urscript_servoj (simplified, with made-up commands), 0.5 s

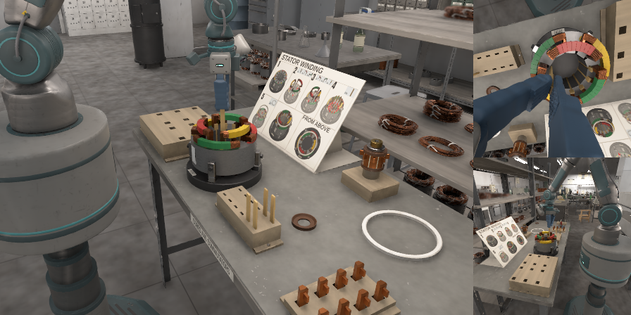R joints 39 20 122 1 37 9, 375 -277 226, 1 1 -100, 75 66 2, 3. Torso joints 256. Base. Camera -292 -941 567, 65 60 -46, 68 -74 0
servoj([0.6858, 0.3564, 2.1313, 0.0254, 0.6475, 0.1496])
rq_move(247)
set_torso([0.256])
set_base([0.000, 0.000, 0.0000])

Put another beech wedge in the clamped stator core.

servoj([0.7008, 0.3657, 2.1277, 0.0271, 0.6511, 0.1335])
rq_move(255)
